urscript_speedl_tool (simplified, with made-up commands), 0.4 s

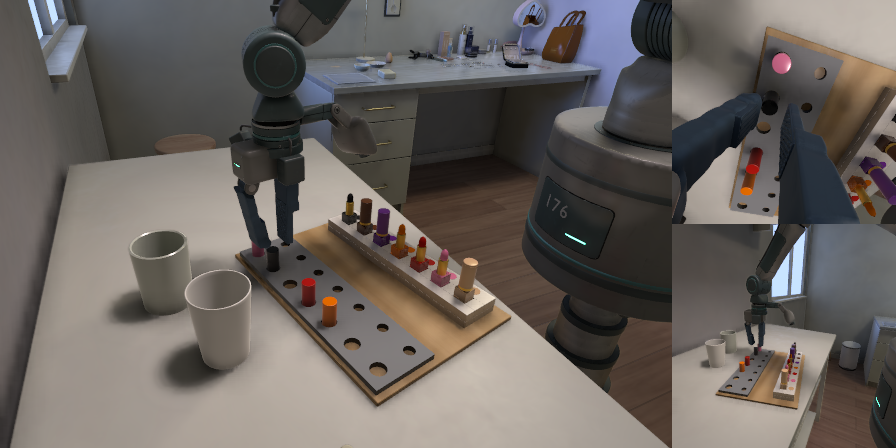R -72 347 574, 1 100 0, 80 -1 60, 25. Base. Camera 419, 1 50 87, 100 -3 0

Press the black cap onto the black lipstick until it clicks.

speedl(in_tool([0.000, -0.011, 0.008, 0.01, 0.00, 0.00]), a=5)
rq_move(185)
set_base([0.000, 0.000, 0.000])
